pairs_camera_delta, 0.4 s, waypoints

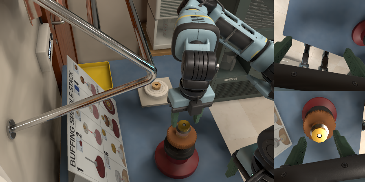R 139 85 771, -1 69 72, 97 -15 17, 56. L 230 223 557, -2 69 72, -34 -68 65, 110. Base. Camera 828, 2 -69 -72

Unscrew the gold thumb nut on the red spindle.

R: position x=+0 y=+15 z=+14 rotation rx=+0.0 ry=+1.5 rz=+1.6 | base forward=-1 left=+0 turn_left=+0.0
